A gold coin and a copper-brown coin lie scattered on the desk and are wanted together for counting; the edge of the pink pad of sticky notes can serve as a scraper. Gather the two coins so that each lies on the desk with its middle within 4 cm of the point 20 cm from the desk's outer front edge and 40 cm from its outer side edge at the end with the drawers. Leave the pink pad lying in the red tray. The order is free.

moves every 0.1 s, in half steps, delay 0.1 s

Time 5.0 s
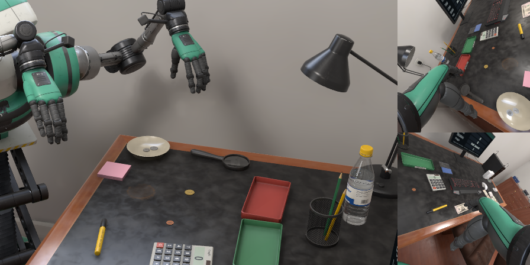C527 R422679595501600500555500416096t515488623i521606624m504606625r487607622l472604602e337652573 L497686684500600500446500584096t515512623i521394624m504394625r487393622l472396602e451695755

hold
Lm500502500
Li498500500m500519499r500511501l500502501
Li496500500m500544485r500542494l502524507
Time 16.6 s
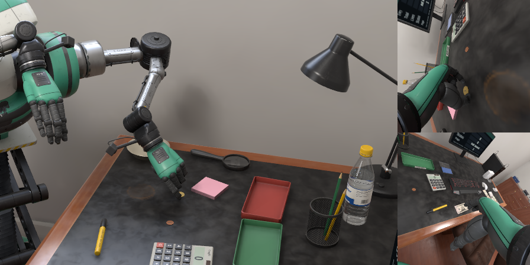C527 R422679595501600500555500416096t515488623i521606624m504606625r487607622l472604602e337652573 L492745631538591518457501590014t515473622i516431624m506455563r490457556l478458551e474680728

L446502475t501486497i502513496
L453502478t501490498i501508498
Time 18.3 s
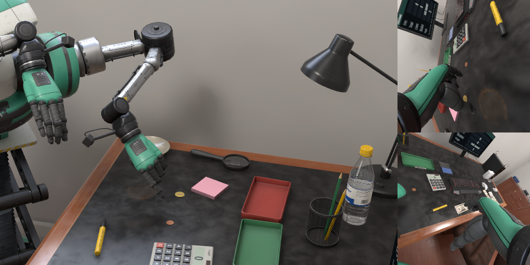C527 R422679595501600501555500416096t515488623i521606624m504606625r487607622l472604602e337652573 L479736625537591517457500590060t514505625i515402625m506456574r490459563l478461558e477668718

Lr500500502l501500501
hold
L504500501500498500500r500501501
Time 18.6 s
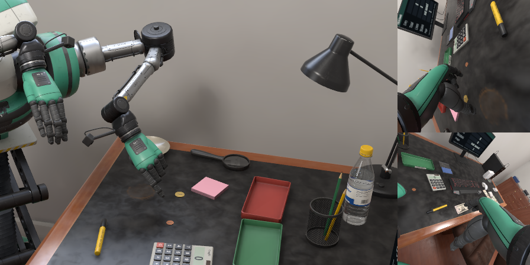C527 R422679595501600501555500416096t515488623i521606624m504606625r487607622l472604602e337652573 L479735625537591518457500590061t515505624i515402625m506457574r490459565l478461559e477668718

L519500506500492500500
L540500516500484502500
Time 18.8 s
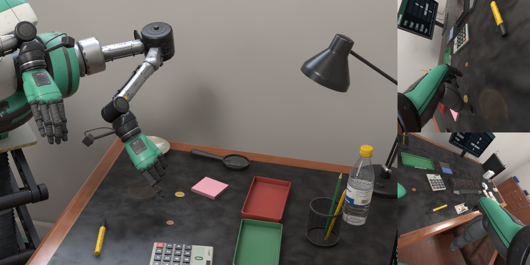C527 R422679595501600501555500416096t515488623i521606624m504606625r487607622l472604602e337652573 L480735625537591518456500590061t515505624i515402625m506457574r490459565l479461560e477668718

L568500528500474502500
L592500539500464502500
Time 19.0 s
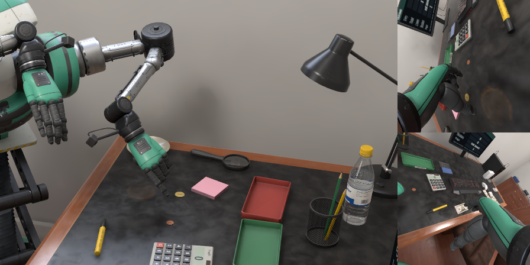C527 R422679595501600501555500416096t515488623i521606624m504606625r487607622l472604602e337652573 L483735627536591519452500588061t515505624i515402625m506457574r490460566l479461560e476669719

L607500544497456504500
L611500545497454504500
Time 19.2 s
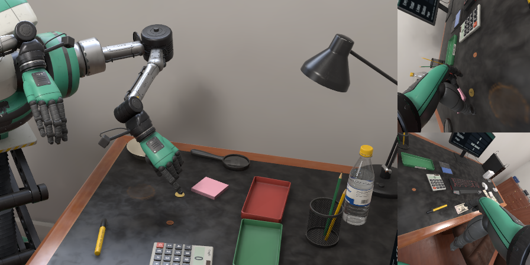C527 R422679595501600501555500416096t515488623i521606624m504606625r487607622l472604602e337652573 L492736631532592524442500581061t515505624i515402625m506457574r490460566l479461560e476672722

L607504544500456502500
L590512539500462500500
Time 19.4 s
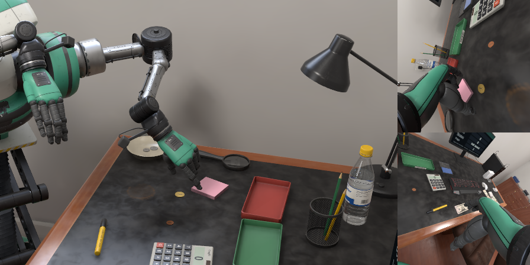C527 R422679595501600501555500416096t515488623i521606624m504606625r487607622l472604602e337652573 L504736635526593527429500570061t515505624i515402625m506457574r490460566l479461560e475674724

L558524524500474500500
L526528511500486500500
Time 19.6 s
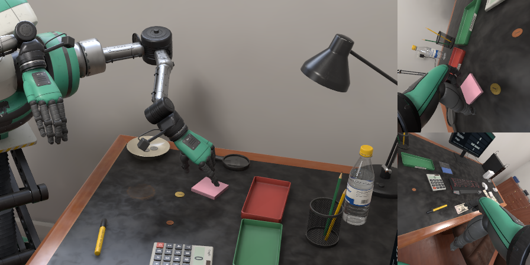C527 R422679595501600501555500416096t515488623i521606624m504606625r487607622l472604602e337652573 L513737640522593531420499560061t515505624i515402625m506457574r490460566l479461560e476673723

L507516504
hold
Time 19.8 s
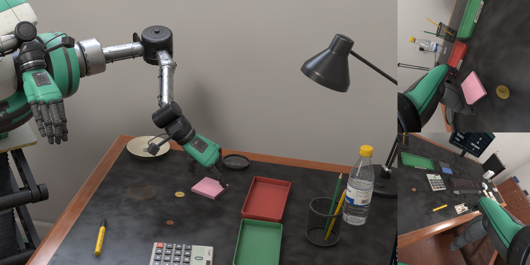C527 R422679595501600501555500416096t515488623i521606624m504606625r487607622l472604602e337652573 L517740641520593532416499555061t515505624i515402625m506457574r490460566l479461560e476672722

hold
hold
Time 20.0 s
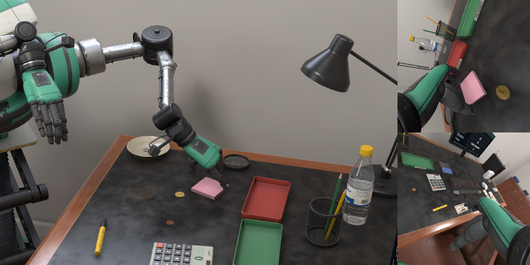C527 R422679595501600501555500416096t515488623i521606624m504606625r487607622l472604602e337652573 L517740641520593532416499554061t515505624i515402625m506457574r490460566l479461560e476672722

hold
L500502500
L502504500
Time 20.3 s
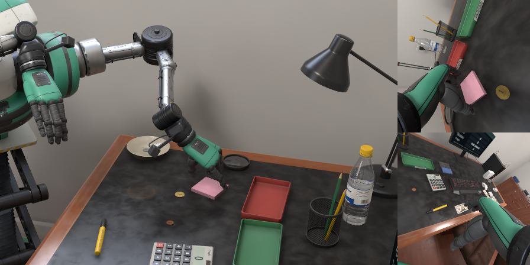C527 R422679595501600501555500416096t515488623i521606624m504606625r487607622l472604602e337652573 L517740641520593532416499555061t515505624i515402625m506457574r490460566l479461560e476672722

L504508501
L504510503
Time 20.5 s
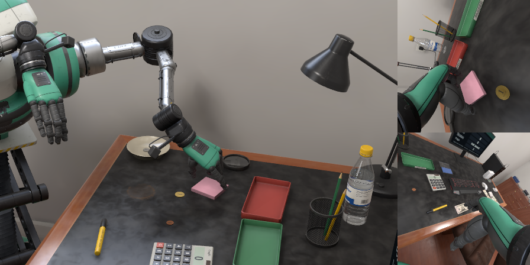C527 R422679595501600501555500416096t515488623i521606624m504606625r487607622l472604602e337652573 L517741641520593532416499554061t515505624i515402625m506457574r490460566l479461560e476672722

L502510502
L502510502
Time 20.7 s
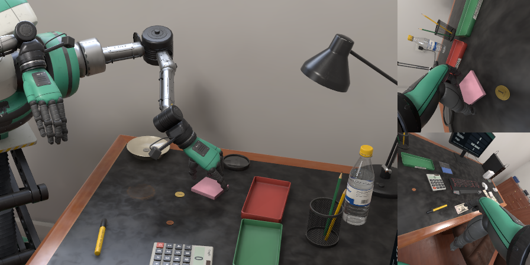C527 R422679595501600501555500416096t515488623i521606624m504606625r487607622l472604602e337652573 L518742641520593532416499555061t515505624i515402625m506457574r490460566l479461560e476672721

L500508500
L500510500
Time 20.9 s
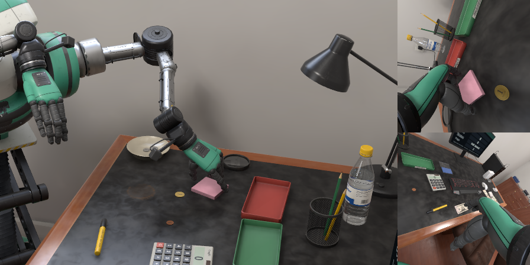C527 R422679595501600501555500416096t515488623i521606624m504606625r487607622l472604602e337652573 L518743642520593532416499555061t515505624i515402625m506457574r490460566l479461560e476673721

L500508500
L500506500
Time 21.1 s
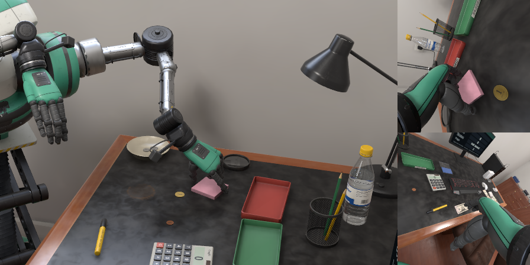C527 R422679595501600501555500416096t515488623i521606624m504606625r487607622l472604602e337652573 L518745642520593532416499555061t515505624i515402625m506457574r490460566l479461560e476672721

L500504500
L500504500
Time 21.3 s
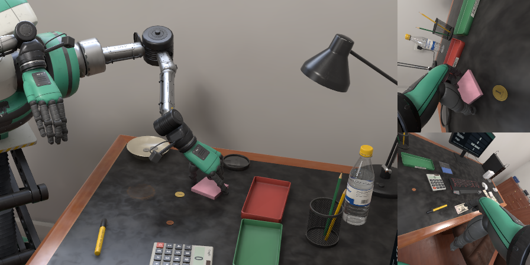C527 R422679595501600501555500416096t515488623i521606624m504606625r487607622l472604602e337652573 L518745642520593532416499555061t515505624i515402625m506457574r490460566l479461560e476672721

L500504500
L500506500i501499500
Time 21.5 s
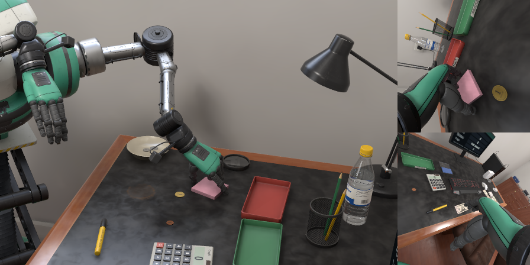C527 R422679595501600501555500416096t515488623i521606624m504606625r487607622l472604602e337652573 L518745641520593532416499555061t515506624i514402625m506457574r490460566l479461560e476672721

L500500500
hold
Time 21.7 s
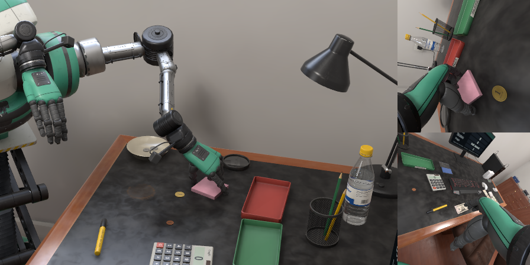C527 R422679595501600500555500416096t515488623i521606624m504606625r487607622l472604602e337652573 L518745641520593532416500555062t514506624i514401625m506457574r490460566l479461560e477672720

hold
hold
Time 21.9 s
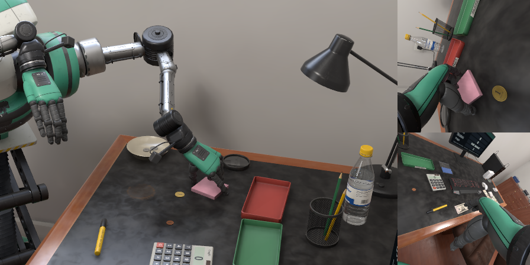C527 R422679595501600501555500416096t515488623i521606624m504606625r487607622l472604602e337652573 L518745641520593532416499555062t514506624i515401625m506457574r490460566l479461560e477672720

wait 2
Lt501496500i501503500
Lt500494500i500506500
Lt500494500
L500500502t500493500i500507500
Lt501493500i501507500
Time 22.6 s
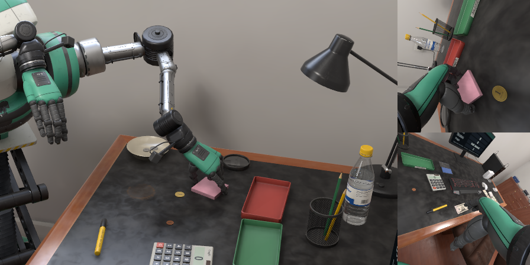C527 R422679595501600501555500416096t515488623i521606624m504606625r487607622l472604602e337652573 L518745641520593532416499555054t514501624i514405625m506457574r490460566l479461560e477672720

Lt501493500i501507500
Lt501493501i501507501
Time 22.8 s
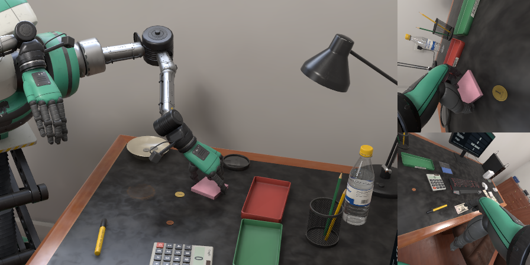C527 R422679595501600501555500416096t515488623i521606624m504606625r487607622l472604602e337652573 L518745642520593532416499555049t514497624i515409625m506457574r490460566l479461560e476672721

Lt501491501i501510501l500500499
Lt501482500i501518500m500500497r500500497l500500497
Lt502475498i502525499
Lm500500497r500500497
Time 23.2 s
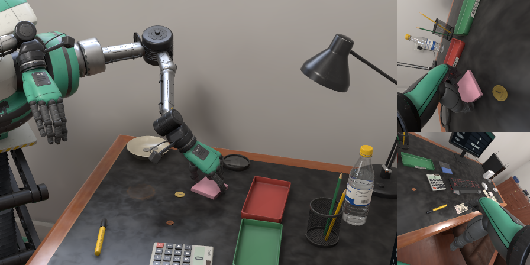C527 R422679595501600501555500416096t515488623i521606624m504606625r487607622l472604602e337652573 L518745641520593532416499555047t514496624i515410625m506457572r490460564l479461558e476672721

Li502525499m500500497r500500497l501499498
Lm500500497l501499498
Lm500500497r500500497l501499498
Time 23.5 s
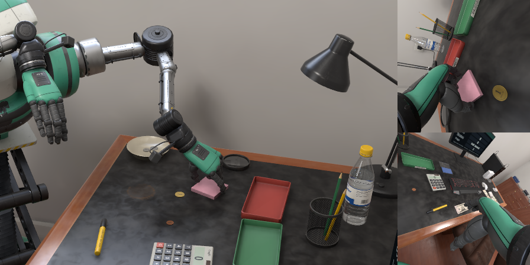C527 R422679595501600501555500416096t515488623i521606624m504606625r487607622l472604602e337652573 L518745642520593532416499555046t514495624i515410625m506457570r490460562l479460556e476672721

Lm500500497r500499497l500500498
L500500500500502500500
L498490500500506500500m500500497r500499497l500500498
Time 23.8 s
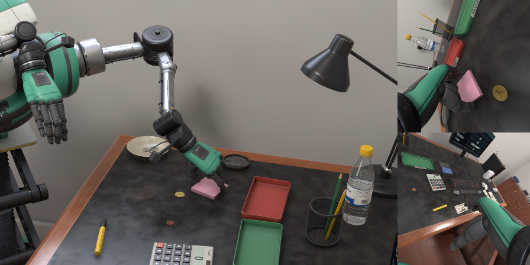C527 R422679595501600501555500416096t515488623i521606624m504606625r487607622l472604602e337652573 L518745642520593532416499555046t514495624i515410625m506456567r490460559l479459554e476672721

L496480501500514498500
L487476502501530496500
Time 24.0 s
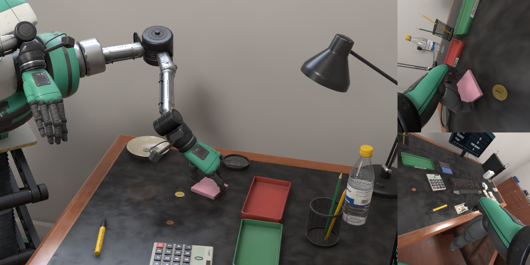C527 R422679595501600501555500416096t515488623i521606624m504606625r487607622l472604602e337652573 L518745641521593532417499556046t515495624i515410625m506456566r490459558l479460553e476673721

L477482502503544496500m500499498r500499499l500499499
L471492502503552496500
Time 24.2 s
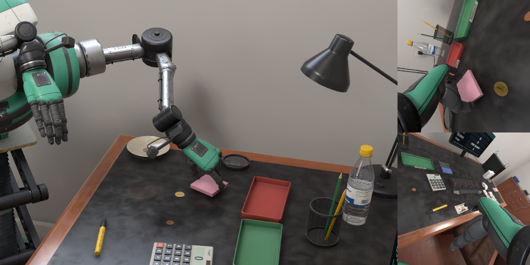C527 R422679595501600501555500416096t515488623i521606624m504606625r487607622l472604602e337652573 L517742641525592530423500564046t515495624i515410625m506456564r490459557l479459552e475676726

L473504501503552496500
L479514502503544496500
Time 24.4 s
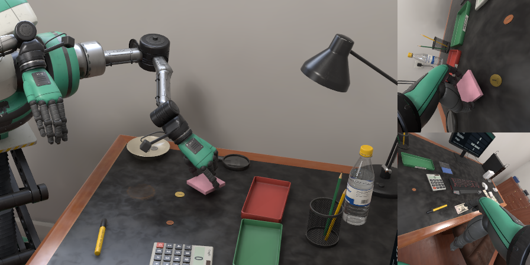C527 R422679595501600501555500416096t515488623i521606624m504606625r487607622l472604602e337652573 L514741641531592526436500577047t515495624i515410625m506456563r490458556l478459552e472684732

L489520502503532496500
L496514501500518498500
